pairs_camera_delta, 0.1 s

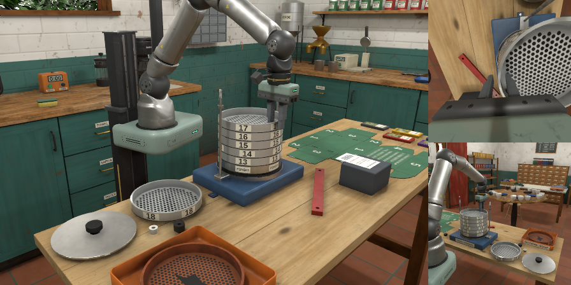R 181 -55 1033, 0 94 34, -68 -25 69, 26. Base. Camera 512, 0 -94 -34

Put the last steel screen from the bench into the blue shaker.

position x=+0 y=-13 z=-5 | base forward=+0 left=+0 turn_left=+0.0
